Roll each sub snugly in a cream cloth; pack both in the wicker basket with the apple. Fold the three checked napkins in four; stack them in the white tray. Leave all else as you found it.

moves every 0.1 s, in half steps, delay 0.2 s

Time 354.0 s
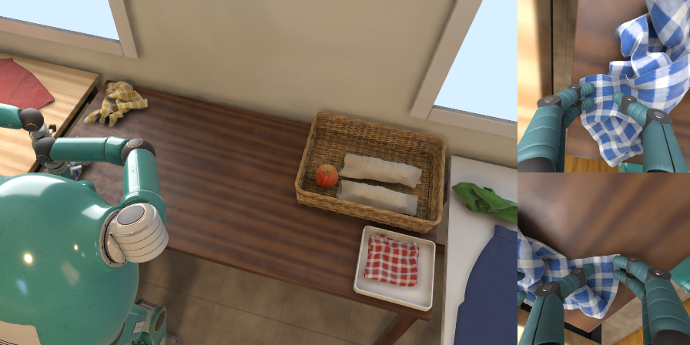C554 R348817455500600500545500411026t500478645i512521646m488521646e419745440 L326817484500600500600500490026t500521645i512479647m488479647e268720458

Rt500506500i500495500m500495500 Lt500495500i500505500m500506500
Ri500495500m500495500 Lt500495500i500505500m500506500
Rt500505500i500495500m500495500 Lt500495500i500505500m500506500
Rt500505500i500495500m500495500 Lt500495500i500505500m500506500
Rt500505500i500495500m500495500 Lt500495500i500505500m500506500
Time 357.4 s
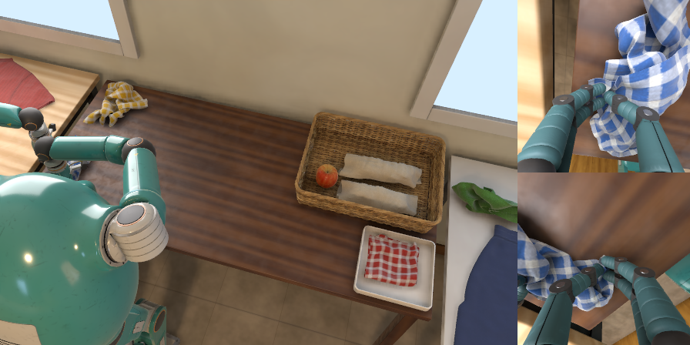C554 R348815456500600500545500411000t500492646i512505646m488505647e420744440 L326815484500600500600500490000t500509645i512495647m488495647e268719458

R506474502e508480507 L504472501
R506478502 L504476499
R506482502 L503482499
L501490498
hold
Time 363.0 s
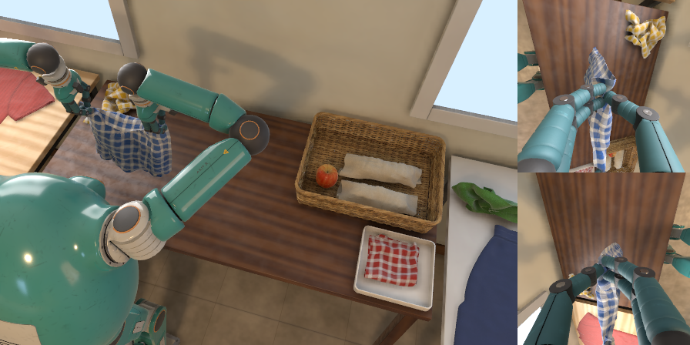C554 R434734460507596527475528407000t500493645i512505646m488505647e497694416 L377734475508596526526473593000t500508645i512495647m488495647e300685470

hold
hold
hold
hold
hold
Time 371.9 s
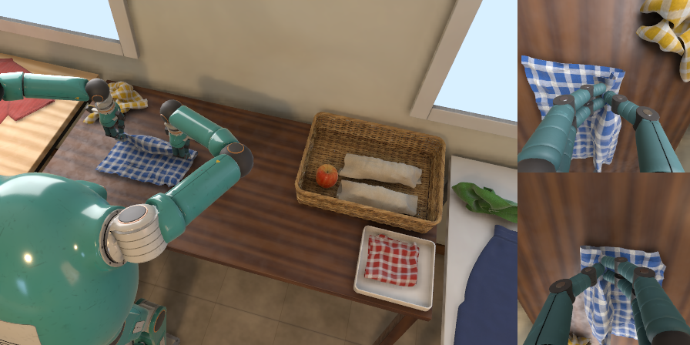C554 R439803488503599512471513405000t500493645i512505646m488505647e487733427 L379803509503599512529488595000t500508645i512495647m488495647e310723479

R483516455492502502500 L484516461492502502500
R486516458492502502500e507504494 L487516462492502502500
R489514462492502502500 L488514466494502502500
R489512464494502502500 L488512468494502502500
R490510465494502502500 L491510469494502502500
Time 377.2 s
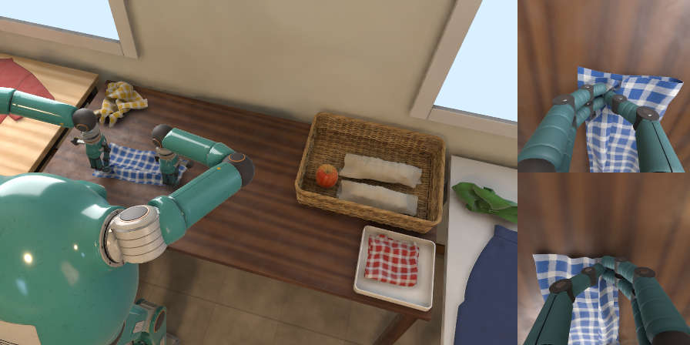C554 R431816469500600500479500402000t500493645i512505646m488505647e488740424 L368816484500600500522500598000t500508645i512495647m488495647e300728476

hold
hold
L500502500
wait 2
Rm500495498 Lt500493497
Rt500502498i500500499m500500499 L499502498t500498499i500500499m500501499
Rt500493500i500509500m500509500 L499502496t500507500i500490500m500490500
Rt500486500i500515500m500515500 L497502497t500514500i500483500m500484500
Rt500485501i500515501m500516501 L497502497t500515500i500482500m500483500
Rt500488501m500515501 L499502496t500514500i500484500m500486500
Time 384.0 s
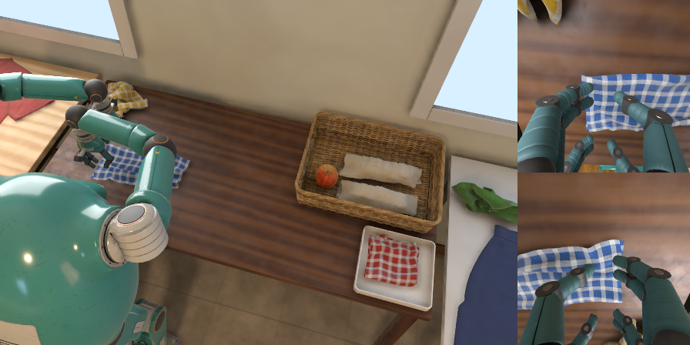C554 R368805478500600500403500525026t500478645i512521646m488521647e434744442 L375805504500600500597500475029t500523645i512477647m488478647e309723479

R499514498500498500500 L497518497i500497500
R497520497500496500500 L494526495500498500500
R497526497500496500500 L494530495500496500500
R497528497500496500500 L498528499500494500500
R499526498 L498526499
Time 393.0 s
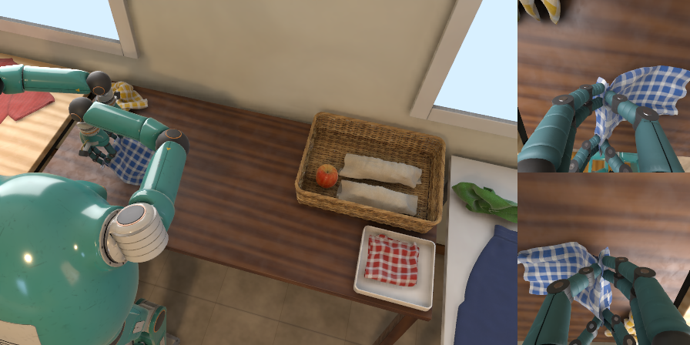C554 R375794475500600501402500519000t500489646i512506647m488504647e444738444 L381794501500600500598500480000t500509646i512494647m488494647e313716479

R538440487499492498500e538464501 L531438491500492500500
R540440488502488499500e542448500 L530438489502488499500
R542438488502486499500e545438497 L531436487502486499500
R544438487501486498500e544444493 L531434487504486499500
R545442484501484498500e545440491 L531438487504484499500
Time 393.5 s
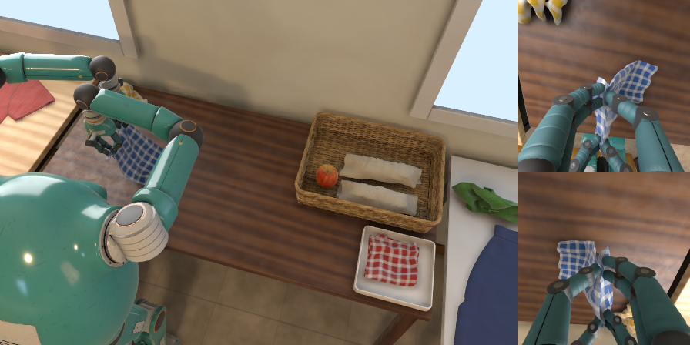C554 R386775471500600502401500513000t500489646i512506647m488504647e455729444 L390775498500600501599500487000t500509646i512494647m488494647e318708480

R545442484503484497500e546442486 L531438485504484499500
R547444484504484499500e545454483 L533438484504484499500
R549448483502484499500e546464480 L532444482504484499500
R551454483501484498500e547454476 L532452482502484499500
R551458483503484497500e546452472 L530456481501482498500
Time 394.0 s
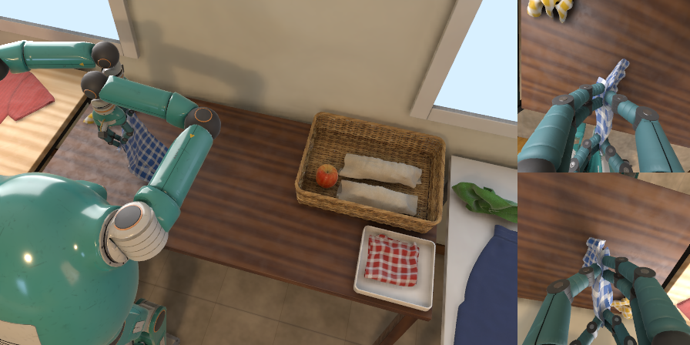C554 R398759467501600505400501498000t500489646i512506647m488504647e468714441 L399757494501600505600499502000t500509646i512494647m488494647e325699478

R551462481501478498500e545466470 L531458478503478497500
R552466478499474498500 L529464477503474497500
R554466478501472496500e544478466 L529466471501470498500
R553468476501470496500e546462459 L528468467499470498500
R553468474501470496500e547464455 L527468463501470498500
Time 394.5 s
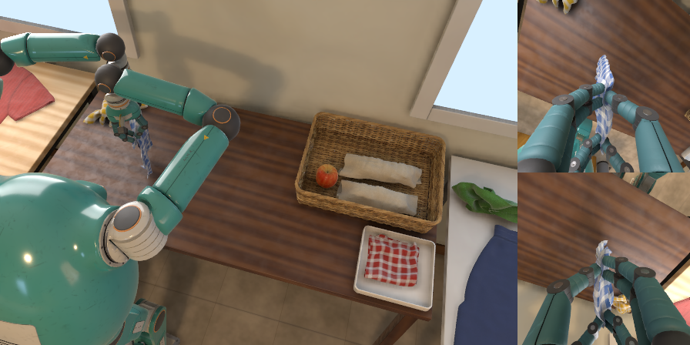C554 R412748462502600507402503479000t500489646i512506647m488504647e480704433 L407746489502600508598496520000t500509646i512494647m488494647e332692476

R555472473499470498500e546482457 L526474461501470498500
R555474473499470498500 L525474459501470496500
R554482471499470496500 L527482457499470496500e525476486
R552484472501470496500 L527482457501470498500
R552488472501470496500 L527490457501470498500
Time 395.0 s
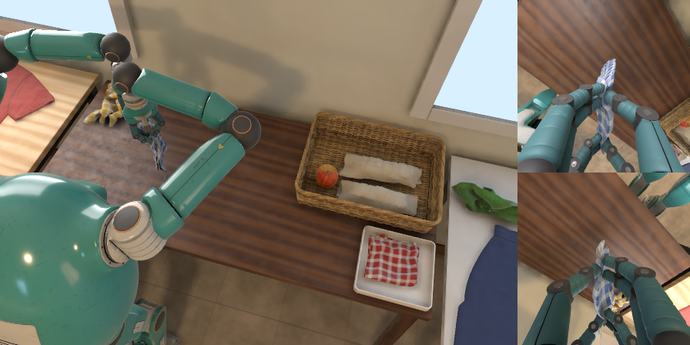C554 R427740455502600509412506453000t500489646i512506647m488504647e493698422 L414738479502600509588494547000t500509646i512494647m488494647e339686473

R552494472499470498500 L529498456499470498500
R550496473498470499500 L531500455498470499500
R550498473495470497500 L531500455498470499500
R548498473495472497500 L530500454497470497500
R548498473497472497500 L531500451497470497500
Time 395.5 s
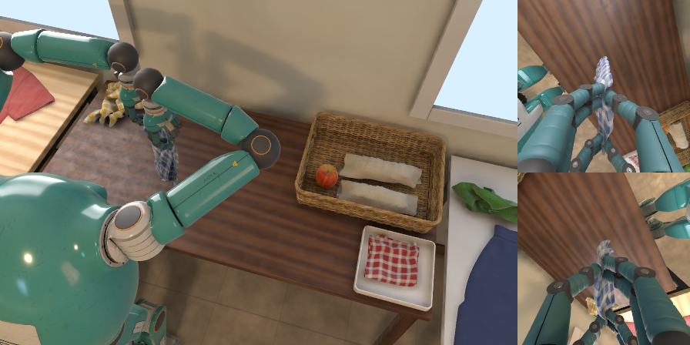C554 R440737448502599510427508432000t500489646i512506647m488504647e504699408 L421735468502600510573492568000t500509646i512494647m488494647e347681469

R548498473497470497500 L531500451498470499500
R548498471496470499500 L533500449496472499500
R546500472496470499500 L532502447495470497500
R546500472498470499500 L534504444497470497500
R544498472498470499500 L532504445498472499500
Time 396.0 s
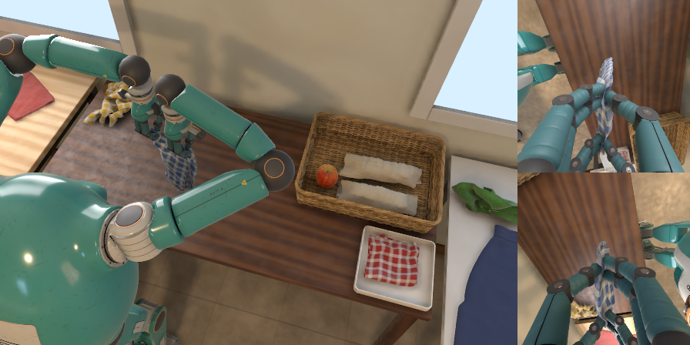C554 R454736440502600507450507413000t500489646i512506647m488504647e511700394 L430735454501600507549493587000t500509646i512494647m488494647e357678464

R537498477498476499500e510492449 L526502455498476499500
R526500484498484499500e504488463 L520502469498482499500
R512500492498492499500e503496482 L508502485
Re501498496 L501502496500498500500
hold
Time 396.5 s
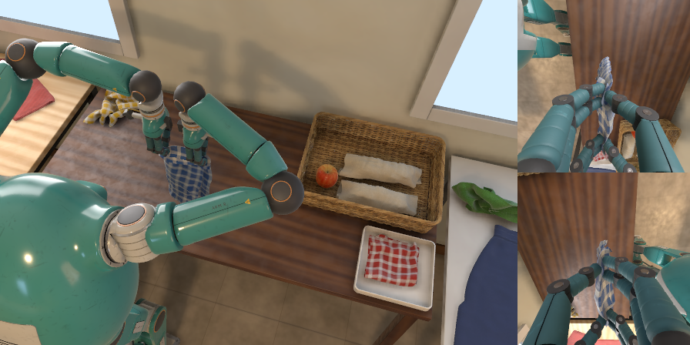C554 R464736433501600505472506404000t500489646i512506647m488504647e515698380 L438736441502600505528495596000t500509646i512494647m488494647e365676457

hold
R500502500
hold
hold
hold
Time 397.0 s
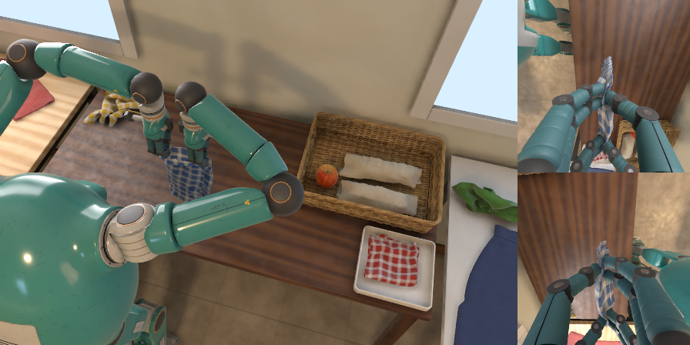C554 R465736433501600505473505404000t500489646i512506647m488504647e515698379 L438736440501600505527495596000t500509646i512494647m488494647e366676457

hold
hold
hold
hold
B500498500
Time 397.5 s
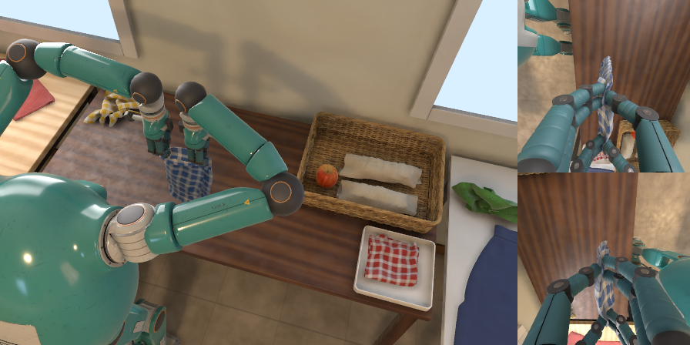C554 R465736433501600505473505404000t500489646i512506647m488504647e515698379 L438736440501600505527495596000t500509646i512494647m488494647e366676457

B500495500
B499492500
B499490500
B499488500
B499486501
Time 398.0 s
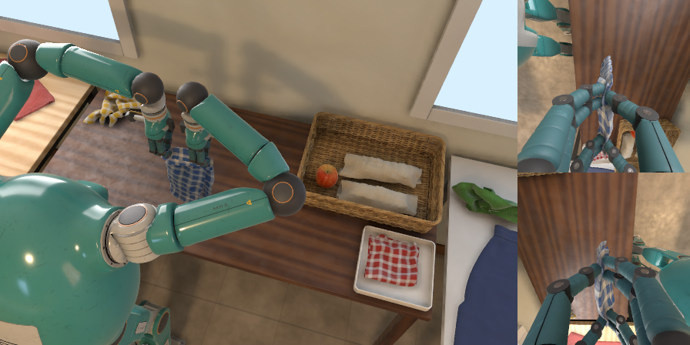C554 R466736433502600505473505404000t500489646i512506647m488504647e516698379 L439736440502600505527495596000t500509646i512494647m488494647e367676456

B499484501
L502500499 B499482500
B499480500
B498478501
B498477501
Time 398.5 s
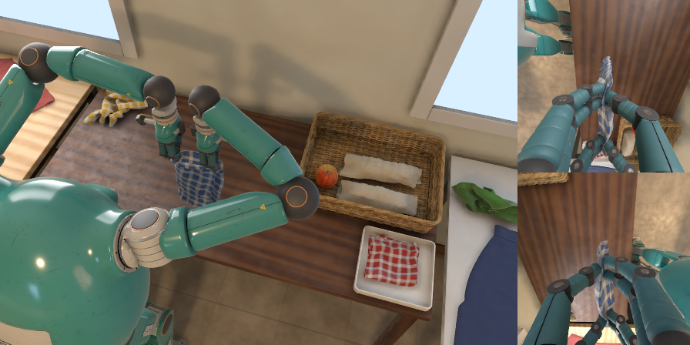C554 R473736430502600505473505404000t500489646i512506647m488504647e524698376 L446736438502600505527495596000t500509646i512494647m488494647e375676453

B498475500
B498473500
B498471501
B498469501
B498467501
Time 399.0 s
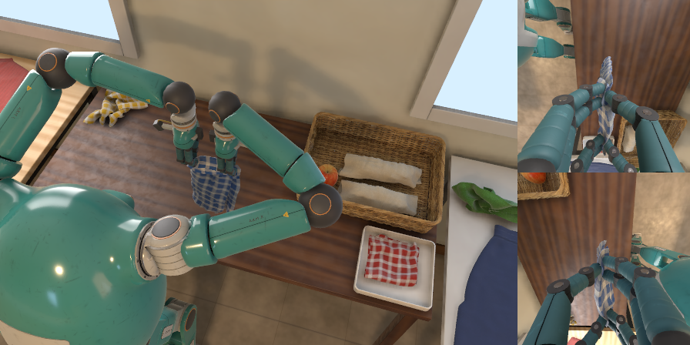C554 R486736425502600505473505404000t500489646i512506647m488504647e536698372 L459736433502600505526495596000t500509646i512494647m488494647e387676449

B498466501
B497466501
B497465501
B497463501
B498462501
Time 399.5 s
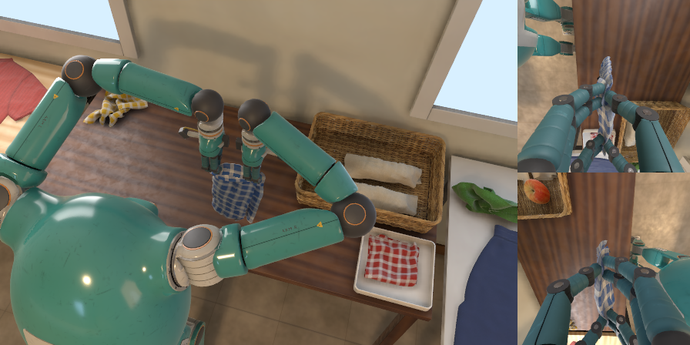C554 R502736420501600505473505404000t500489646i512506647m488504647e553698366 L476736427501600505526495596000t500509646i512494647m488494647e403676443

B498461500
B497461500
B497460501
B497460501
B497459501
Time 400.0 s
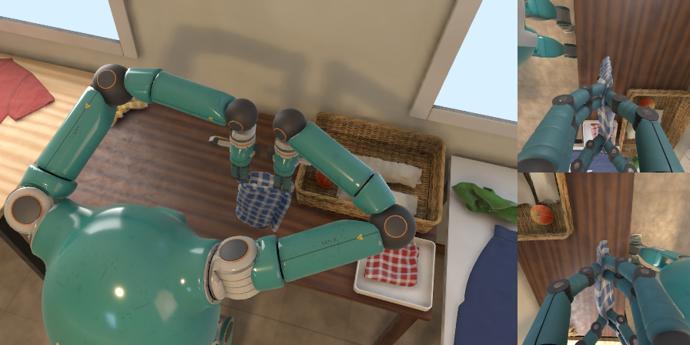C554 R521736413501600505474505404000t500489646i512506647m488504647e572698359 L495736420501600505526495596000t500509646i512494647m488494647e422676436

B497459501
B497459501
B497459501
B497459501
B497459501
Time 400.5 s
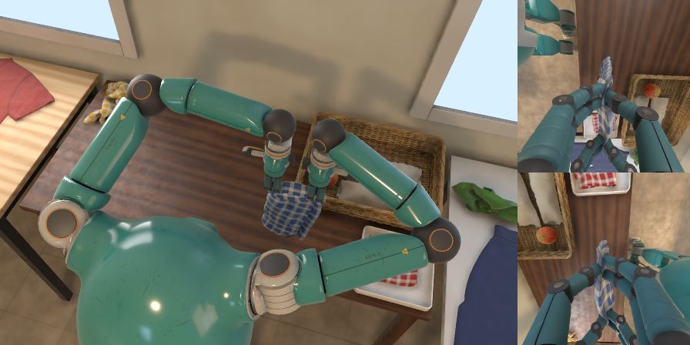C554 R542736406501600505474505404000t500489646i512506647m488504647e592698352 L515736413501600505526495597000t500509646i512494647m488494647e443676428

B497460501
B497461501
B498461501
B498462501
B497463501
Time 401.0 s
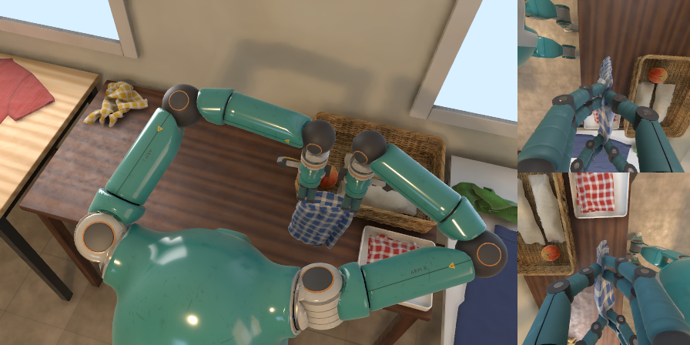C554 R562736398501600505474505403000t500489646i512506647m488504647e613698346 L536736405501600505525495597000t500509646i512494647m488494647e463676421

B497464501
B497465501
B498466501
B498467500
B498469500
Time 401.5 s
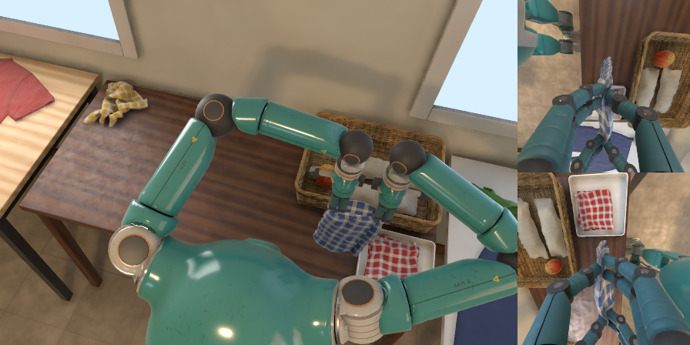C554 R579736393501600505475505403000t500489646i512506647m488504647e632698339 L552736399501600505525495597000t500509646i512494647m488494647e481676414

B498471501
B498472501
B498473501
B498475500
B498478500
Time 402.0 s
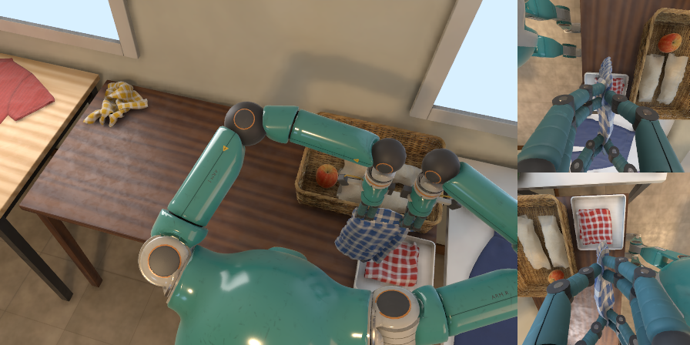C554 R595736387501600505475505403000t500489646i512506647m488504647e647698334 L568736394501600505525495597000t500509646i512494647m488494647e497676408

B499480500
B499481501
B499483501
B499486501
B499488500
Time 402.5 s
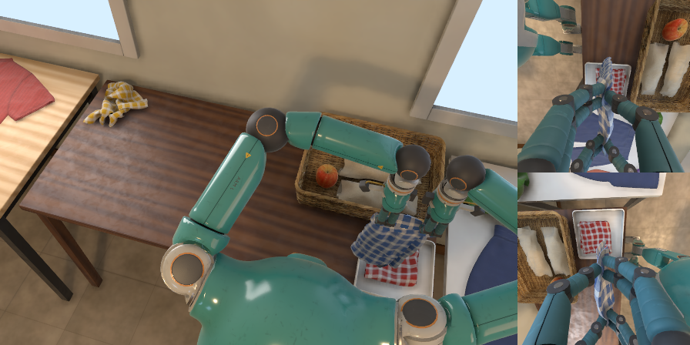C554 R607736383501600505475505403000t500489646i512506647m488504647e659698331 L581736390501600505524495597000t500509646i512494647m488494647e508676405

B499490500
B499492500
B500494500
hold
B500499500
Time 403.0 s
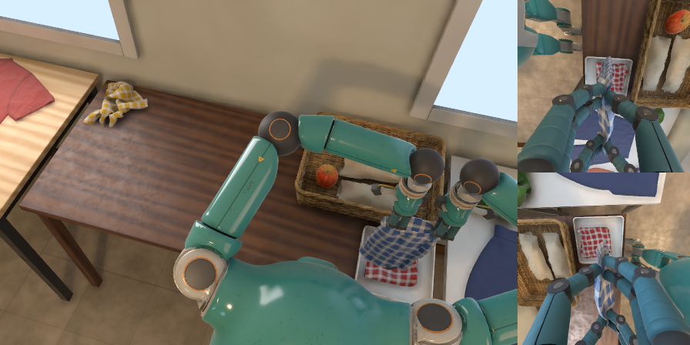C554 R613736381501600505475505403000t500489646i512506647m488504647e664698329 L587736388501600505524495597000t500509646i512494647m488494647e514676402

hold
hold
hold
hold
hold
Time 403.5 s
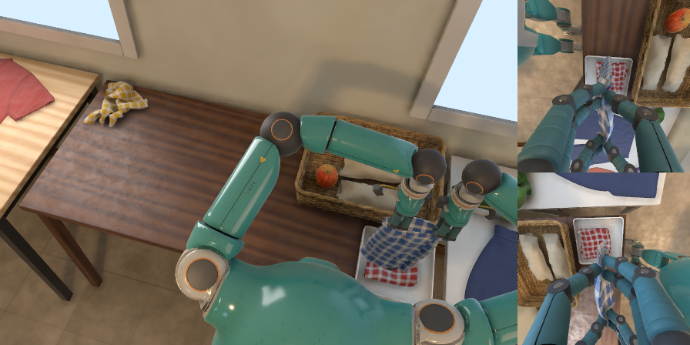C554 R614736381501600505475505403000t500489646i512506647m488504647e665698328 L587736388501600505524495597000t500509646i512494647m488494647e514676402

hold
hold
hold
E498500
E482500
E453500
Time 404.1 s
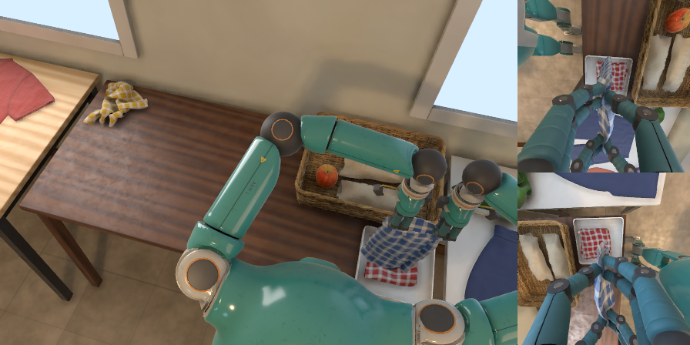C554 R614736381501600505475505403000t500489646i512506647m488504647e665698328 L587736388501600505524495597000t500509646i512494647m488494647e514676402

E418500
E389500
E375500
E377500
E397500
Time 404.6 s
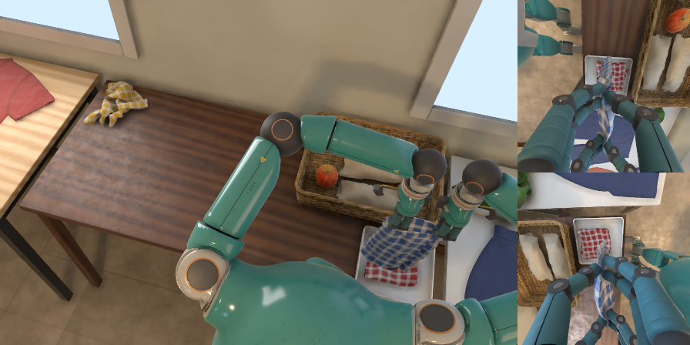C554 R614736381501600505475505403000t500489646i512506647m488504647e665698328 L587736388501600505524495597000t500509646i512494647m488494647e514676402

E431500
hold
hold
hold
hold
